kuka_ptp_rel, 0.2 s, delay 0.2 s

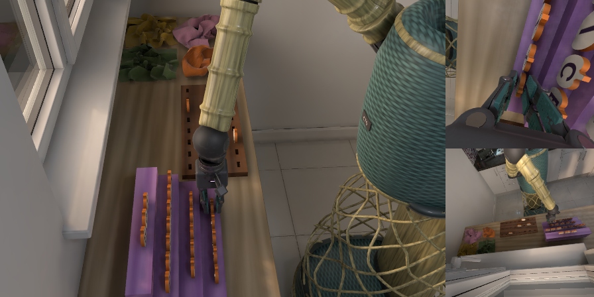R joints 133 -8 31 111 -37 -29 152, 616 80 60, 0 0 -100, 100 -3 0, 21. Torso joints 665. Camera 669 877 1026, -7 -72 -69, -100 9 1

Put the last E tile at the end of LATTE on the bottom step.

PTP_REL {A1 3.40, A2 1.39, A3 2.80, A4 0.72, A5 1.50, A6 -3.55, A7 0.17}
GRIP(60.5)
SET_torso({t1 -1.1})
